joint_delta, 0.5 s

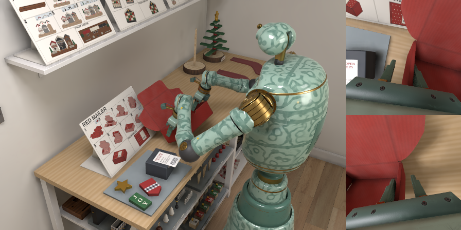R joints 42 25 -44 107 72 -121 85, 505 -146 130, 35 4 -94, 7 -100 -1, 40. L joints 49 26 -56 105 73 -116 95, 498 121 122, 34 -3 -94, -2 -100 2, 41. Torso joints 357. Base. Camera -242 1354 1143, 43 -72 -54, -86 -52 1

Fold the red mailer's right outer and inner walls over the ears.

R507507506512524503468499 L496525517523529511478504 B500500500
